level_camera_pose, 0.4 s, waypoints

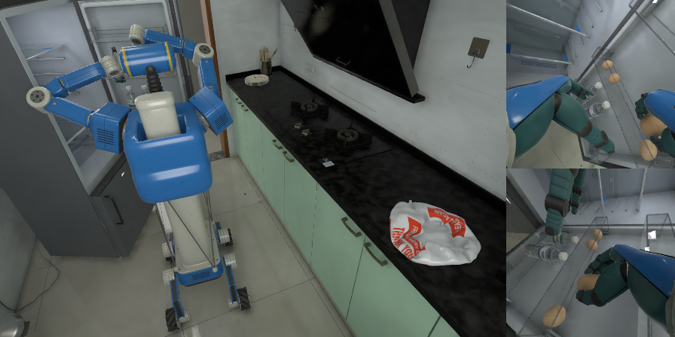R -619 443 1686, 29 75 60, -94 10 34, 36, tips 15 19 124, 21 67 125, 4 74 125. L -686 476 1582, 44 36 82, 86 -43 -27, 96, tips 15 12 123, 21 -106 124, 4 -106 125. Base. Camera 885, -4 58 81, 100 6 0
R345611671529575560406510534036t500500500i500500500m500500500 L328619645544536582586457473096t500500500i500500500m500500500 B500500500

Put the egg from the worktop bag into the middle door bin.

R340616683527576559405510531021t500511498i500495499m500496499 L328619646
